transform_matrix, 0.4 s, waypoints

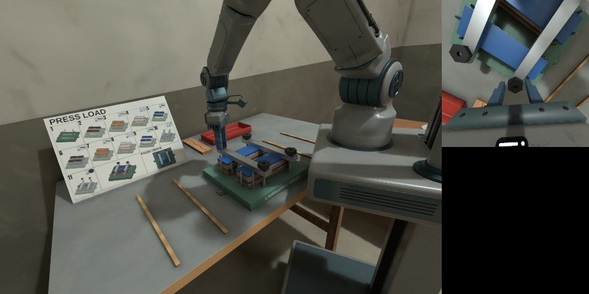R 469 94 116, 0 0 -100, -20 98 0, 43. Base. Camera 139 666 404, 46 -78 -42, -88 -46 -10
matrix: -0.980 -0.199 -0.002 0.469 -0.199 0.980 -0.003 0.094 0.003 -0.002 -1.000 0.116; gripper: 0.043
base: 0.000 0.000 0.000

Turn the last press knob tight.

matrix: -0.452 -0.892 -0.003 0.468 -0.892 0.452 0.003 0.094 -0.001 0.004 -1.000 0.116
